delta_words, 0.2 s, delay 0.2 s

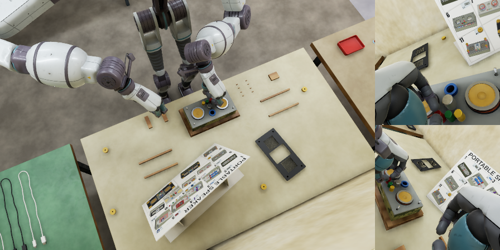R -151 999 394, -1 100 1, 86 1 -52, 2, tips 24 42 133, 27 74 135, 9 55 93. L 97 1107 483, 0 100 -5, -73 3 69, 0, tips 24 -44 134, 27 -71 136, 9 -56 78. Base. Camera 1185, -1 95 31, 100 1 0

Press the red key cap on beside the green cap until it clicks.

R right 0t500500500i500500500m499500499 L down 6 open 1t502491496i502509495m500500500 B500500500
